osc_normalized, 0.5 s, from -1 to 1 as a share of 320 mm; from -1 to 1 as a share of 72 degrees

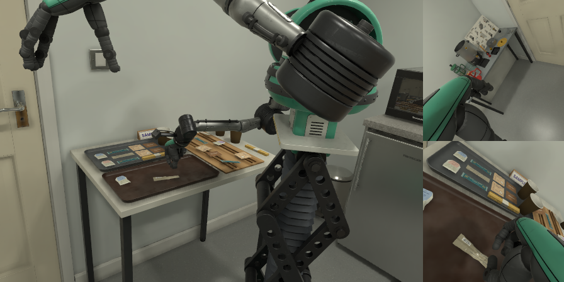R 413 -169 56, 1 0 -100, 53 -85 1, 3, tips 18 33 105, 19 59 106, 6 43 73, -10 40 65, -21 39 59. L 441 395 501, 1 0 -100, -96 -26 -1, 96, tips 15 12 123, 21 -106 124, 4 -106 125, -13 -107 122, -28 -104 102. Base. Camera 170 878 576, 9 -93 -35, -99 -12 7

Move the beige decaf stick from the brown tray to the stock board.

[0.039, -0.002, -0.016, 0.101, 0.058, -0.015, 0.87, 0.000, 0.000, 0.000, -0.001, 0.009, 0.002, 0.000, 0.000, 0.000, 0.000, 0.000, 0.000, -0.001, -0.001, 0.003, 0.000, 0.000, 0.000, 0.000, 0.000, 0.000, -1.00, 0.000, 0.000, 0.000, 0.000, 0.000, 0.000, 0.000, 0.000, 0.000, 0.000, 0.000, 0.000, 0.000, 0.000, 0.000, 0.000, 0.000, 0.000]
